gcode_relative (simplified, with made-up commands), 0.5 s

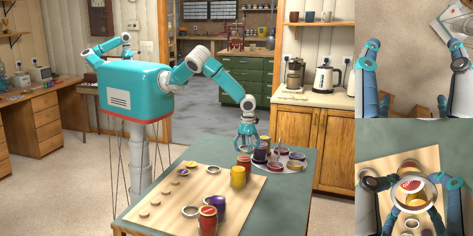R -5 -725 1002, 1 -1 -100, -70 -72 0, 64, tips 0 -39 123, 39 0 123, 0 39 123, -39 0 123. L 344 439 1202, 0 0 -100, 0 -100 0, 126, tips 0 73 123, 73 0 123, 0 -73 123, -73 0 123. Base. Camera -1283 -1406 1645, 72 61 -33, 64 -77 -3

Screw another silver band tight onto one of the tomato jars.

T1 G91 G1 X-2.2 Y8.1 Z-23.9 A0.3 B0.1 C0.0 S49.3
T2 G91 G1 X0.2 Y0.0 Z-0.1
M100 (base) 1.7 0.1 -0.1
